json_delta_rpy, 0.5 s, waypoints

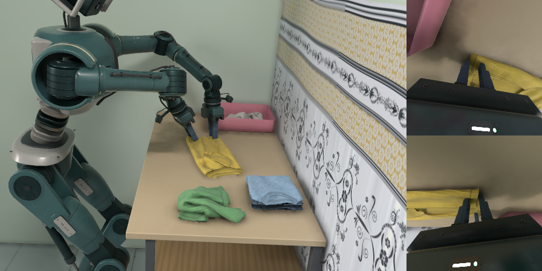R 426 183 18, 47 9 -88, -33 94 -8, 22. L 509 219 17, 9 -6 -99, 33 -94 8, 21. Base. Camera 336 -1390 646, 8 93 -37, 100 -6 6

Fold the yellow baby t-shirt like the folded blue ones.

{"right": {"position": {"x": 1.3, "y": -4.1, "z": -2.1}, "rotation": {"roll": -0.1, "pitch": 0.1, "yaw": -0.2}, "grip": 0.11}, "left": {"position": {"x": 1.1, "y": -3.4, "z": -2.1}, "rotation": {"roll": -0.2, "pitch": 0.2, "yaw": 0.1}, "grip": 0.10}, "base": {"forward": 0.0, "left": 0.2, "turn_left": 0.0}}
